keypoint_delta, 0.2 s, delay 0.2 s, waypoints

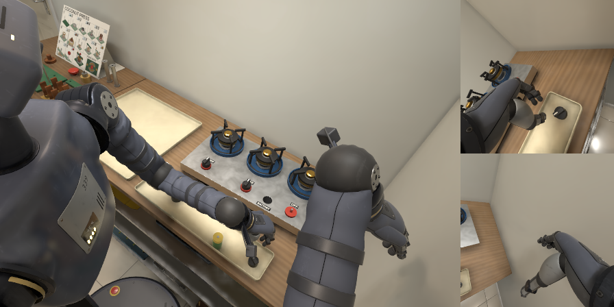R 271 439 242, 0 100 0, 100 0 6, 96, tips 15 -12 123, 21 106 124, 4 106 125, -13 107 122, -28 104 102. L 155 774 394, 0 100 -1, -94 0 -35, 24, tips 15 -27 125, 24 -66 126, 6 -66 125, -10 -40 66, -21 -39 59. Base. Camera 871, 6 71 70, 100 -9 0

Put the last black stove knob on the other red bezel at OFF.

R500500500 L495533475503501495499501504t500500500i500501500m500500500r500500500l500500500 B500500500
